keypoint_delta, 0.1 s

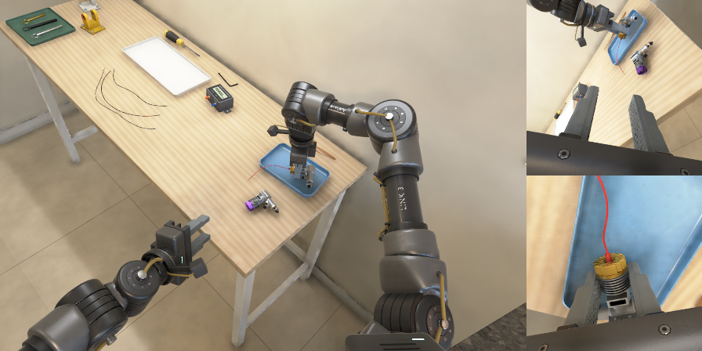R 184 879 751, 9 100 -1, 16 -1 99, 30. L -65 711 426, 47 37 80, 6 90 -44, 35. Camera 920, 7 77 63, 100 -9 0

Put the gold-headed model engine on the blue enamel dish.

R500499499504500530495500471 L500500499500500501500500501
